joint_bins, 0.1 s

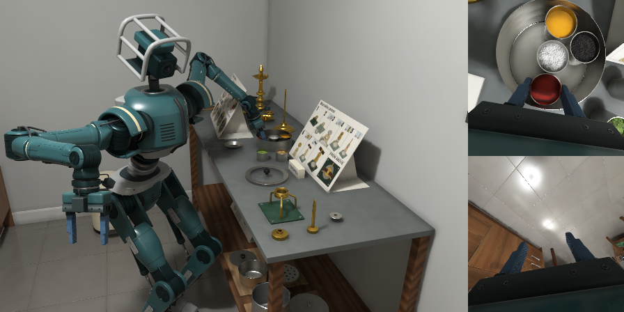R joints 67 111 -59 107 -96 85 -111, 300 -609 1002, 18 -28 -94, 94 34 7, 76. L joints 53 128 -93 117 -103 33 46, 189 615 844, 27 26 -93, 70 -71 1, 57. Torso joints 342. Base. Camera 1073 -1205 1621, -46 79 -40, 87 50 0

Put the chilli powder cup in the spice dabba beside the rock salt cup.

128 128 128 128 128 128 128 176 128 128 128 128 128 128 128 166 128 128 128 128
